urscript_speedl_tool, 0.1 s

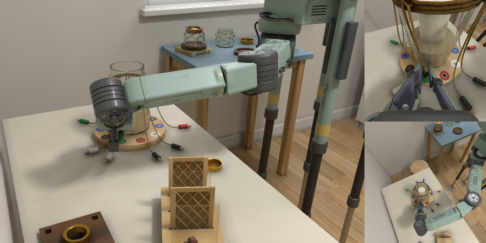R -155 465 889, -5 67 74, 100 2 4, 12. Base. Camera 522, 1 44 90, 100 -2 0

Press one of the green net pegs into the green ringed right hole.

speedl(in_tool([-0.009, 0.000, 0.007, 0.13, -0.02, -0.16]), a=5)
rq_move(241)
set_base([0.000, 0.000, 0.00])
